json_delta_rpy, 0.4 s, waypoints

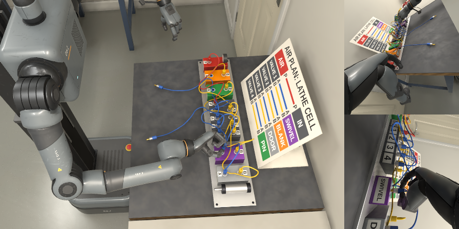R 619 -229 79, 84 -34 -42, 48 83 28, 0, tips 16 36 107, 25 57 109, 6 45 64, -13 42 57. L 438 354 122, 0 1 -100, -57 82 1, 39, tips 17 -8 116, 27 -85 117, 6 -44 75, -13 -40 66. Base. Camera 452 -737 1137, -2 54 -84, 100 -3 -5

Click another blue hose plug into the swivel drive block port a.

{"right": {"position": {"x": -3.4, "y": -3.0, "z": -4.0}, "rotation": {"roll": -0.1, "pitch": 0.1, "yaw": 0.0}, "thumb": {"thumb_x": 5.2, "thumb_y": 21.3, "thumb_z": -13.1}, "index": {"index_x": -2.0, "index_y": -21.0, "index_z": -15.0}, "middle": {"middle_x": 0.0, "middle_y": 0.0, "middle_z": -0.1}, "ring": {"ring_x": 0.2, "ring_y": -0.7, "ring_z": 0.6}}, "left": {"position": {"x": -0.2, "y": -0.2, "z": 0.2}, "grip": 0.42, "thumb": {"thumb_x": -0.4, "thumb_y": 0.6, "thumb_z": 0.0}, "index": {"index_x": 0.0, "index_y": -0.5, "index_z": 0.1}, "middle": {"middle_x": 0.0, "middle_y": 0.0, "middle_z": 0.1}, "ring": {"ring_x": -0.3, "ring_y": 0.4, "ring_z": -0.7}}}
